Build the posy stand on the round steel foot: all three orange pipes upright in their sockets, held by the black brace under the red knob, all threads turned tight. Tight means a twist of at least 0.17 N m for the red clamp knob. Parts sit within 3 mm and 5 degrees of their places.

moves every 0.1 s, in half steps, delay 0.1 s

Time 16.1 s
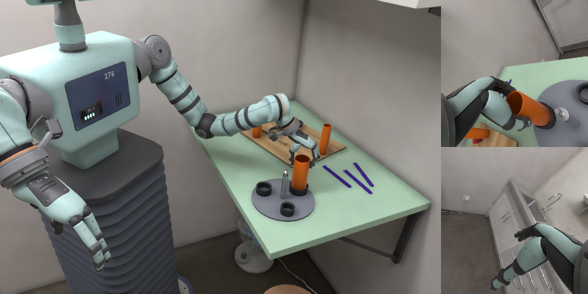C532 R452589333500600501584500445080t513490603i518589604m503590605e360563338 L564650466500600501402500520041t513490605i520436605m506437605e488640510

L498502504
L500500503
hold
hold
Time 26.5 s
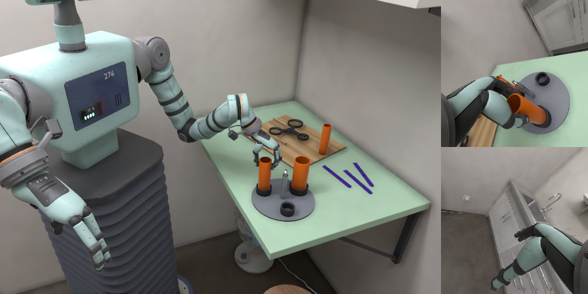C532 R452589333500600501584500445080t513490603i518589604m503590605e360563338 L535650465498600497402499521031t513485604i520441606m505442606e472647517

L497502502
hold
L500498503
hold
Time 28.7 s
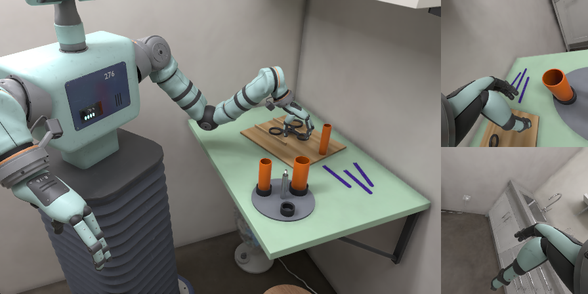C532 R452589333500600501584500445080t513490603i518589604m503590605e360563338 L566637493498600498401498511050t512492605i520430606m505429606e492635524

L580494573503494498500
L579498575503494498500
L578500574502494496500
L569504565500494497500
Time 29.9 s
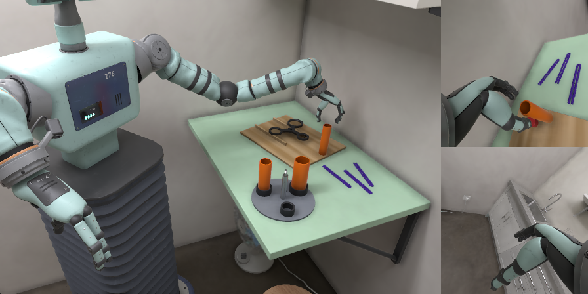C532 R452589333500600501584500445080t513490603i518589604m503590605e360563338 L596640519499600500400499504050t512492605i520430606m505429606e505619532

hold
L498498501
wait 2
L499512498502498499500t500497500i500502500m500503500
L498526497t500495500i500504500m500505500
L498530497m500505500
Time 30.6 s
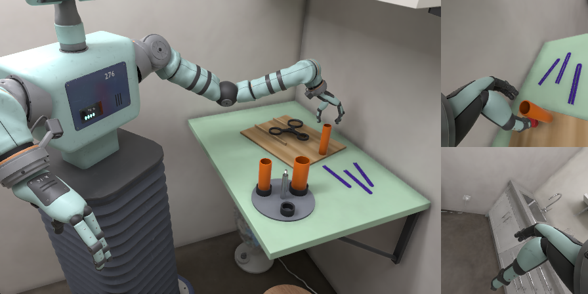C532 R452589333500600501584500445080t513490603i518589604m503590605e360563338 L596643519499600500400499503048t512491605i520430606m505430606e504621532

L497530500499500498500t500495500i500505500m500506500
L498524501t500496500i500506500m500506500
L498516501t500496500i500506500m500506500
L497506500t500496500i500507500m500506500
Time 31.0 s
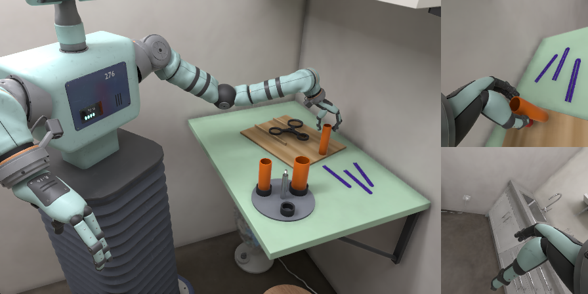C532 R452589333500600501584500445080t513490603i518589604m503590605e360563338 L597649519500600500400500503036t513486605i520437606m505438606e503622532

L497500500t500496500i500507500m500506500
Lt500496500i500507500m500506500
Lt500495500i500507499m500506499
Lt500496499i499503499m500503499
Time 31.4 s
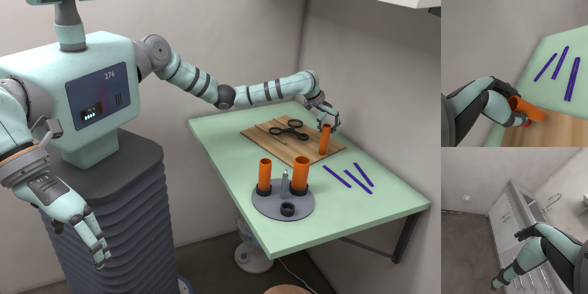C532 R452589333500600501584500445080t513490603i518589604m503590605e360563338 L596650519500600500400500503027t513483605i520444606m505444606e502623532

Lt501488497i499505498m500505497
L498494501t502481495i498508498m500507497
L496476498t502480494i499509497m500508496
L490456490t501480495i499511497m500509497
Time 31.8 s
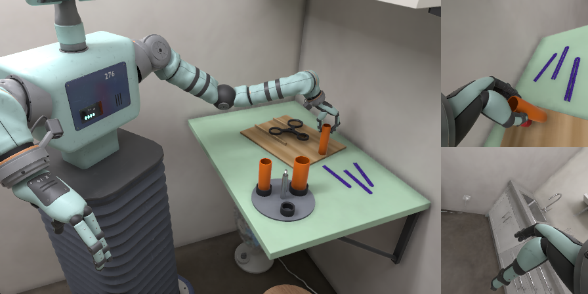C532 R452589333500600501584500445080t513490603i518589604m503590605e360563338 L596649519500600500400500503024t513481604i520445606m505445605e503622532

L478444467500502500500
L464438442502506499500i498511497
L457442430500508500500m499510496
L455446424500508500500
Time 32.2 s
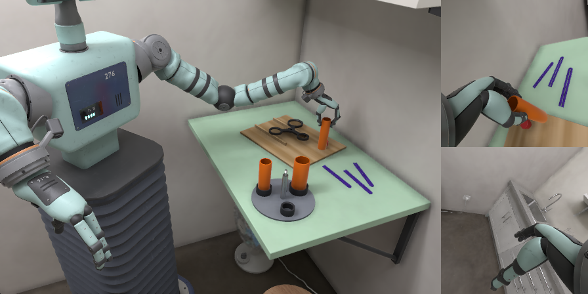C532 R452589333500600500584500445080t513490603i518589604m503590605e360563338 L591638510501600500400501506024t512481604i521445606m506445605e502624528

L453450421501510502500
L453452421500512503500
L451454422498510501500
L450454420498510501500
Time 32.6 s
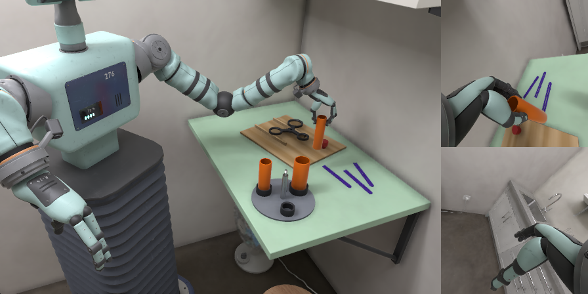C532 R452589333500600501584500445080t513490603i518589604m503590605e360563338 L581627492501600501401501514024t512481604i520445606m505445605e503626519

L451454419498512501500
L451454419500512500500
L451454419501510502500
L453456421500510503500
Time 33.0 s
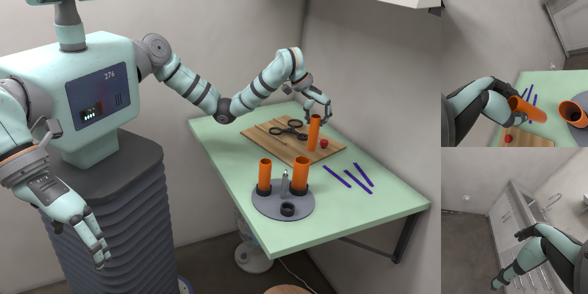C532 R452589333500600501584500445080t513490603i518589604m503590605e360563338 L570618474501600501402501522024t512481604i520445606m505445605e504626505

L451460419498510501500
L451468419500510500500
L450488420500510500500e485498446
L451512422500510500500
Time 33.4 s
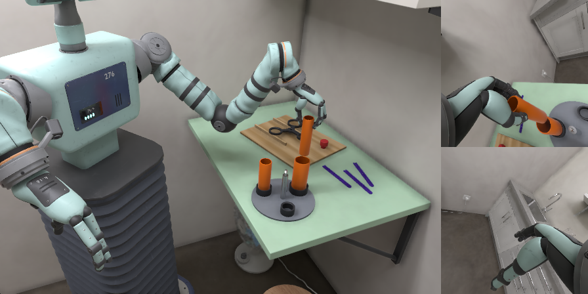C532 R452589333500600501584500445080t513490603i518589604m503590605e360563338 L560611456501600501404500529024t512481604i520445606m505445605e501625490

L459544436498510501500
L468572451498512501500
L480588470498510501500
L488592484498508501500
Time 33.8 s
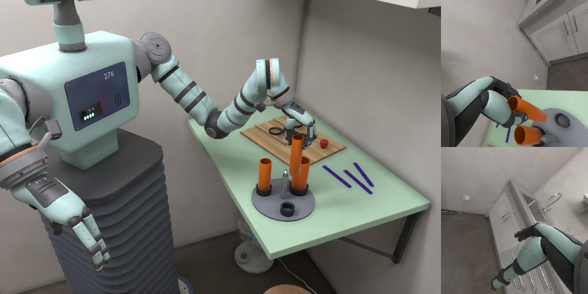C532 R451589333500600501584500445080t513490603i518589604m503590605e360563338 L551623442501600501407500536024t512481604i520445606m505445605e496631493

L495584494498508501500t503480495m500509497
L497570500
L498548501
L500528503e498504521
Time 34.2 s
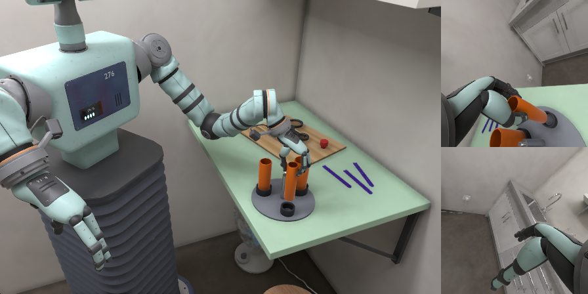C532 R452589333500600501584500445080t513490603i518589604m503590605e360563338 L550640440500600501408500540024t513481604i521445606m505445605e493635501

L500512503
hold
hold
L500498503
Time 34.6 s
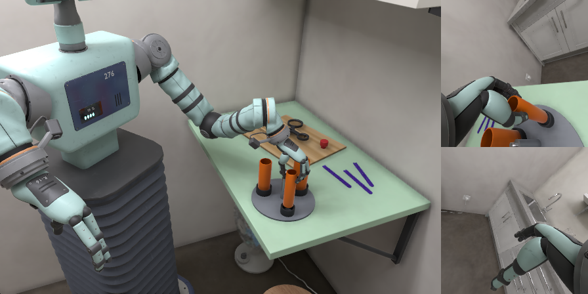C532 R452589333500600501584500445080t513490603i518589604m503590605e360563338 L550643440500600500408500540024t514481604i521445606m505445606e493635503

hold
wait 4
L499498506
hold
L500496503t501480495
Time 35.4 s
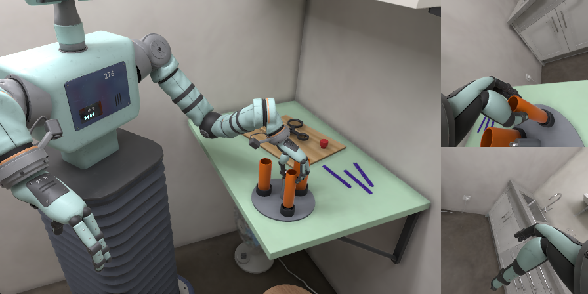C532 R452589333500600501584500445080t513490603i518589604m503590605e360563338 L550643440500600500408500540024t513481605i521445606m505445606e493636503

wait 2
L500498503
L499502506
L499504506
L499506506497500500500
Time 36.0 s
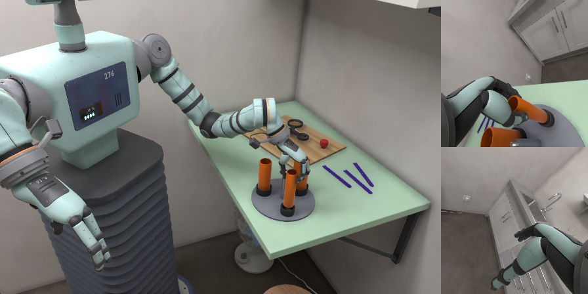C532 R452589333500600501584500445080t513490603i518589604m503590605e360563338 L550644440500600500408500540024t513481605i521445606m505445606e493636504

L500508503
L500508503498500501500
L500508503
L498508501
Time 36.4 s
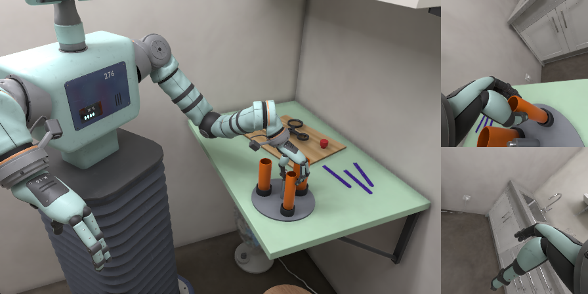C532 R452589333500600501584500445080t513490603i518589604m503590605e360563338 L551646441499600499408500540024t513481605i521445606m505445606e492636505

L497508502
L498506504
L500506503
L500508503
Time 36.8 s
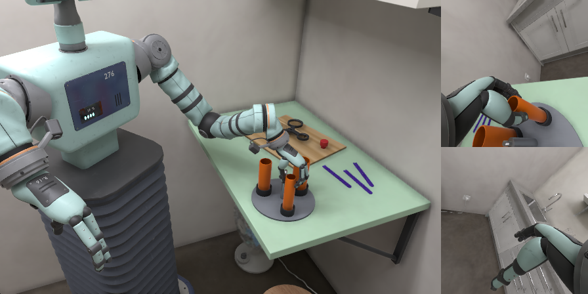C532 R452589333500600501584500445080t513490603i518589604m503590605e360563338 L550648441499600499408500540024t513481605i521445606m505445606e491637506

L500506503
L498506501
L498506501
L500504503
